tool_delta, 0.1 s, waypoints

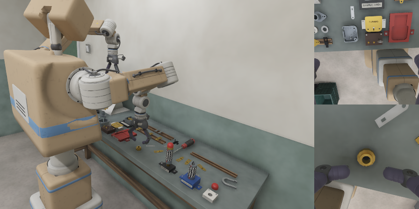R -58 526 904, 0 100 0, 87 0 -49, 41, tips 0 -29 130, 0 28 130. L -256 242 1155, 0 100 0, 72 0 -70, 126, tips 0 75 146, 0 -74 147. Base. Camera 569, 2 32 95, 100 -7 0

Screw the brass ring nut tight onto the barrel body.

R499501533500500500501t500500500i500501501 L500499500 B500499500
